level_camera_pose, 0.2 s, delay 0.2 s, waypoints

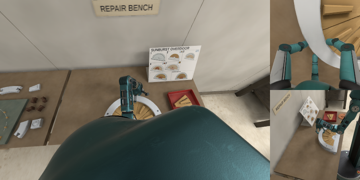R 5 719 348, -2 100 -6, -90 -4 -43, 54, tips 0 -31 151, 38 22 153, -27 15 150. Base. Head -37 61. Camera 1620, 0 87 49, 100 0 0
R501680337498600494410496457054t500500500i500500500m500500500 B500500500 E500500

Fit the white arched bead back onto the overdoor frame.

R501681337500600494409498458039t501506498i475484490m513504497 B500500499
